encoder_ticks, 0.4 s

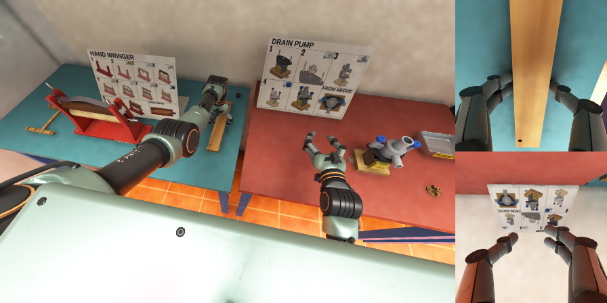R joints -29 4 137 -1 -29 -90, 484 -242 227, 98 1 -20, -3 100 -6, 42, tips 0 -30 146, 12 29 146, -12 29 147. L joints 51 -8 32 -5 -83 96, 645 154 19, 0 0 -100, -2 -100 0, 59, tips 0 39 146, 12 -38 147, -12 -38 147. Torso joints 749. Base. Camera 118 12 692, 48 9 -87, 19 -98 0
1724,2089,3605,2042,1713,1029,42,0,-30,146,12,29,146,-12,29,147,2626,1958,2414,1992,1101,3138,59,0,39,146,12,-38,147,-12,-38,147,749,0,0,2048

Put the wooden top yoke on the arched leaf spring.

1723,2089,3605,2042,1713,1028,42,0,-30,146,12,29,146,-12,30,147,2626,1958,2415,1993,1101,3138,34,0,-5,128,12,-3,137,-12,-3,137,749,0,0,2048
